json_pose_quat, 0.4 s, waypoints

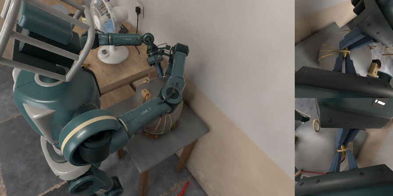R 570 58 312, -4 23 -97, 79 60 10, 22. L 551 89 302, 1 -66 -75, -80 -46 39, 10. Base. Camera -4 -539 1118, 38 51 -77, 83 -56 4
{"right": {"position": [0.570, 0.058, 0.312], "rotation": [0.069, -0.437, -0.892, -0.093], "gripper": 0.022}, "left": {"position": [0.551, 0.089, 0.302], "rotation": [0.315, 0.839, -0.414, 0.162], "gripper": 0.010}, "base": [0.000, 0.000, 0.000]}

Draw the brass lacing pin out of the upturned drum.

{"right": {"position": [0.573, 0.052, 0.336], "rotation": [0.063, -0.402, -0.908, -0.097]}, "left": {"position": [0.537, 0.108, 0.299], "rotation": [0.313, 0.842, -0.406, 0.165], "gripper": 0.000}}
